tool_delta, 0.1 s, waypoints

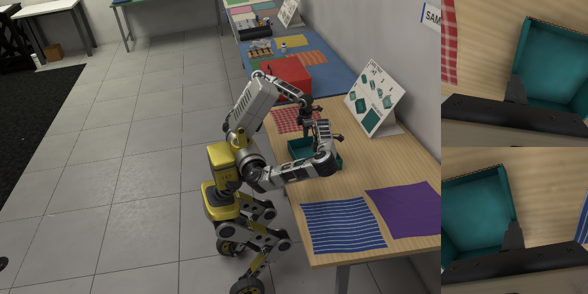R 323 1126 1303, 0 100 0, 13 0 -99, 0. L 292 1122 1528, 0 100 0, 14 0 -99, 0. Base. Camera 2006, -9 59 80, 99 15 0

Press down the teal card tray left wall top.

R500500507500500500500 L500500489499500501500 B499500500
